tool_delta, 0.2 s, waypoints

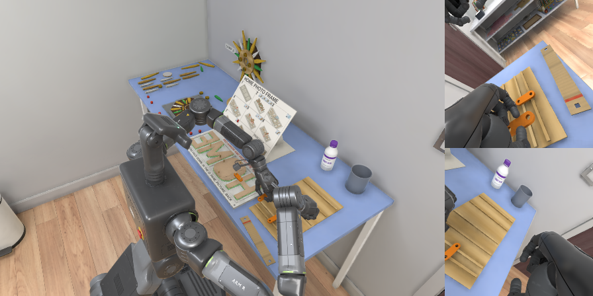R 265 862 618, -1 100 0, 82 0 57, 16, tips 17 25 106, 17 69 107, 6 44 74, -10 40 66, -22 40 59. L 177 993 813, 0 100 0, -59 0 81, 7, tips 18 -31 107, 18 -61 109, 6 -44 65, -10 -41 58, -22 -41 52. Base. Camera 1068, 0 66 75, 100 0 0

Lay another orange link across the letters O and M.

R501500499500500500499t500499501i500500500m500500500r500500500l500500500 L497542485501501481493t500493496i501508496m500499498r499499499l500499498 B500500500
